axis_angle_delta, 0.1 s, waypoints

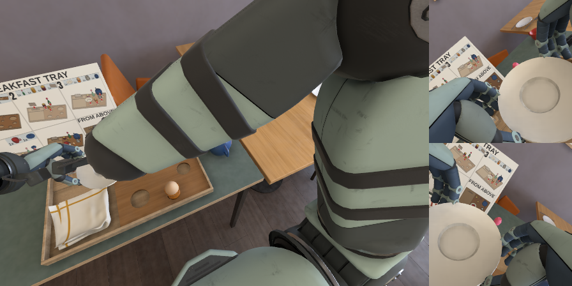R 417 52 236, 6 25 -97, 98 -20 0, 36, tips 7 14 104, 17 64 105, 3 61 105, -11 56 102. L 433 155 233, -4 -27 -96, -98 19 -1, 44, tips 13 -11 104, 18 -68 105, 4 -68 105, -11 -68 102. Base. Head -26 53. Camera 118 -30 603, 54 -27 -80, -44 -90 0

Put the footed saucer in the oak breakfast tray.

right position: 0.2 0.2 -0.5; rotation: 0.99 0.02 -0.14 0.3; gripper: 3.3; thumb: 0.5 0.2 0.0; index: 0.0 -0.2 0.0; middle: 0.0 0.0 0.0; ring: 0.0 0.0 0.0
left position: 0.1 -0.2 -0.5; rotation: -0.65 0.27 0.71 0.1; gripper: 4.2; thumb: 0.6 -0.1 0.0; index: 0.0 0.0 0.1; middle: 0.0 0.0 0.0; ring: 0.0 0.0 0.0
base: 0.0 0.0 0.0
